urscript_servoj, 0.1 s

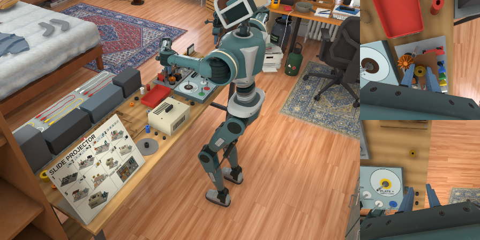R joints 75 85 -81 101 -92 84 1, 390 -473 152, 0 0 -100, 26 -96 0, 31. L joints 85 1 -101 59 91 -78 -56, 526 -25 97, -1 0 -100, 91 -42 -1, 28. Torso joints 444. Base. Camera -457 1410 1201, 39 -63 -67, -85 -52 -1
servoj([1.3155, 1.4802, -1.4217, 1.7577, -1.6131, 1.4666, 0.0117]) # right
rq_move(184) # right
servoj([1.4770, 0.0173, -1.7563, 1.0351, 1.5948, -1.3695, -0.9763]) # left
rq_move(189) # left
set_torso([0.444])
set_base([0.000, 0.000, 0.0000])

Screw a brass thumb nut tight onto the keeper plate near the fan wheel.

servoj([1.3132, 1.4791, -1.4237, 1.7556, -1.6137, 1.4626, 0.0109]) # right
servoj([1.4771, 0.0173, -1.7619, 1.0336, 1.5939, -1.3596, -1.4394]) # left
rq_move(196) # left
set_torso([0.446])
set_base([0.000, 0.000, 0.0001])
